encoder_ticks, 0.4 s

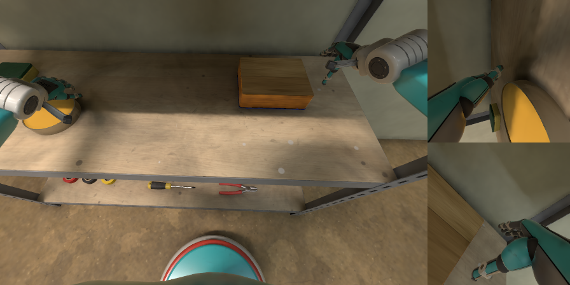R joints 91 55 -74 76 57 -36 36, 556 -254 93, 33 10 -94, 94 -6 32, 63, tips 10 -8 81, 14 69 82, 3 70 83, -8 70 80, -19 69 68. L joints 49 63 -29 81 34 -47 -1, 473 405 39, 16 53 -84, -99 14 -10, 11, tips 45 -58 57, 20 -77 77, 4 -82 82, -13 -77 78, -28 -65 67. Torso joints 22. Head 2 60. Camera 181 3 364, 50 2 -87, 4 -100 0
3083,2676,1210,2908,2693,1642,2460,63,10,-8,81,14,69,82,3,70,83,-8,70,80,-19,69,68,2611,2767,1721,2969,2439,1516,2042,11,45,-58,57,20,-77,77,4,-82,82,-13,-77,78,-28,-65,67,22,2071,2730

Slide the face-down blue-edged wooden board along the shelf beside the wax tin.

3083,2676,1210,2908,2693,1642,2460,63,10,-8,81,14,69,82,3,70,83,-8,70,80,-19,69,68,2645,2740,1723,3056,2447,1428,2067,11,45,-57,57,20,-76,77,4,-82,82,-13,-77,78,-29,-65,67,22,2071,2730
